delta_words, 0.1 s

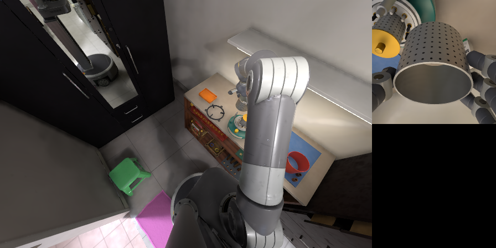R 406 669 553, 41 91 4, -12 1 99, 93, tips 0 -60 176, 30 50 178, 0 56 178, -30 49 178. Base. Camera 905, 0 88 48, 100 0 0

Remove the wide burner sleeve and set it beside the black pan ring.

R left 9 down 32 away 40 ccw 7 close 15t500511500i500495500m500489500r500496500 B500500500
